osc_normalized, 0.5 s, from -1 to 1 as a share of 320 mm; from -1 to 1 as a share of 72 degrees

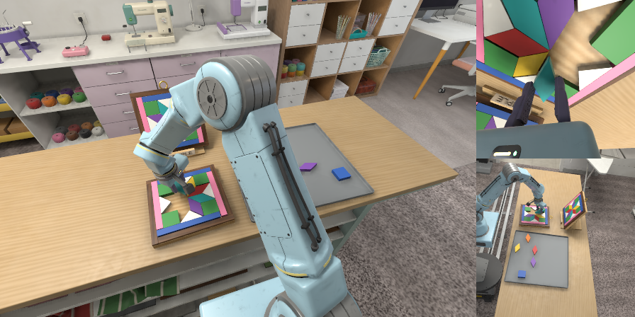R 504 224 927, 9 -9 -99, -73 67 -12, 33. Base. Head -17 45. Camera 18 161 1507, 68 -21 -71, -29 -96 0

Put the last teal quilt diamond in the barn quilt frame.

[0.000, 0.000, -0.014, -0.002, 0.001, 0.005, 0.34, 0.000, 0.000, 0.000, 0.000, 0.000]
